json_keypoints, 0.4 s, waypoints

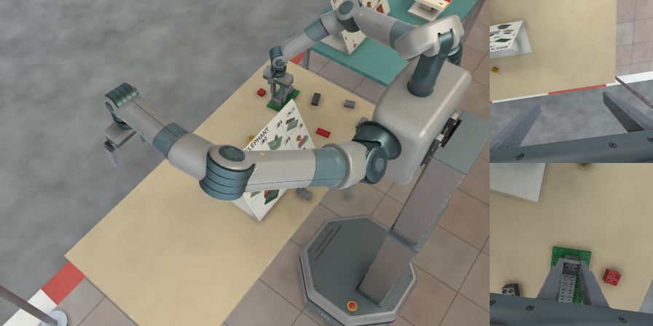R 679 -206 64, -1 0 -100, 99 12 0, 31. L 646 568 575, 21 0 -98, 0 100 0, 128. Base. Camera -126 924 1658, 37 -40 -84, -78 -63 -4
{"right": {"points": [679.2, -206.5, 184.4, 653.4, -208.9, 64.6, 703.7, -203.0, 64.3]}, "left": {"points": [620.5, 567.8, 692.3, 645.8, 641.8, 575.0, 645.6, 493.8, 574.9]}, "base": [0.0, 0.0, 0.000]}

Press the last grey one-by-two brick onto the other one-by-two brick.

{"right": {"points": [679.2, -206.5, 177.2, 658.3, -209.0, 57.3, 698.8, -203.9, 57.1]}, "left": {"points": [620.1, 567.3, 692.6, 645.4, 641.3, 575.3, 645.2, 493.3, 575.2]}, "base": [-0.1, -0.2, 0.000]}
